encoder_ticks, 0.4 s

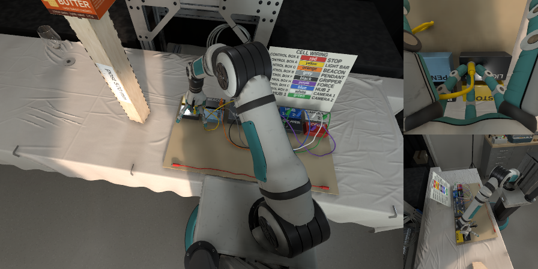R joints -31 54 82 7 50 -10, 558 328 67, -13 3 -99, 80 59 -9, 86, tips 0 -118 127, 112 -37 129, 12 10 148, -11 15 146, -11 -8 147. Torso joints 662. Base. Camera 6 199 869, 46 8 -88, 17 -99 0
1694,2668,2977,2126,2611,1936,86,0,-118,127,112,-37,129,12,10,148,-11,15,146,-11,-8,147,662,0,0,2048

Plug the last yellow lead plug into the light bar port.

1694,2669,2978,2126,2611,1937,98,0,-118,127,112,-37,129,18,18,147,-16,23,144,-20,-11,147,662,0,0,2048
